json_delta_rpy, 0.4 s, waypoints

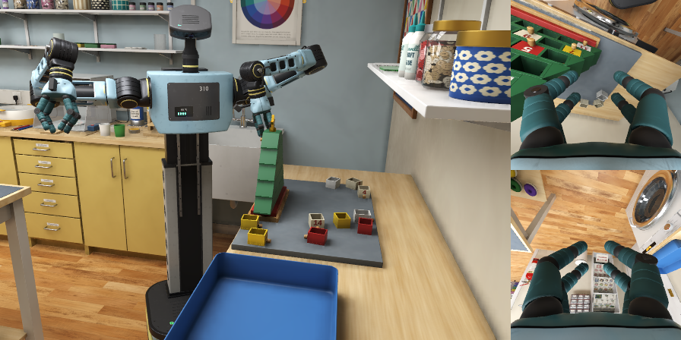R 423 -441 1181, 40 -12 -91, 30 96 0, 22, tips 18 -19 131, 19 20 131, -19 19 131, -19 -19 131. L 331 215 1114, 5 24 -97, -99 16 -1, 47, tips 19 32 131, 19 -32 131, -19 -32 131, -19 32 131. Base. Camera 1660 -269 1417, -91 30 -30, 31 95 2

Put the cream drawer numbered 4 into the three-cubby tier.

{"right": {"position": {"x": 0.5, "y": 0.5, "z": -0.1}, "rotation": {"roll": -0.1, "pitch": 0.1, "yaw": -0.1}, "ring": {"ring_x": 0.0, "ring_y": -0.3, "ring_z": -0.1}}, "left": {"position": {"x": 42.5, "y": 143.5, "z": -50.1}, "rotation": {"roll": -0.3, "pitch": 0.6, "yaw": 30.5}, "grip": 0.43, "thumb": {"thumb_x": 0.0, "thumb_y": -0.1, "thumb_z": 0.4}, "index": {"index_x": 0.0, "index_y": -0.8, "index_z": 0.0}, "middle": {"middle_x": 0.0, "middle_y": -0.1, "middle_z": 0.6}, "ring": {"ring_x": 0.0, "ring_y": 0.3, "ring_z": 0.6}}, "base": {"forward": 0.0, "left": 0.2, "turn_left": 0.0}}
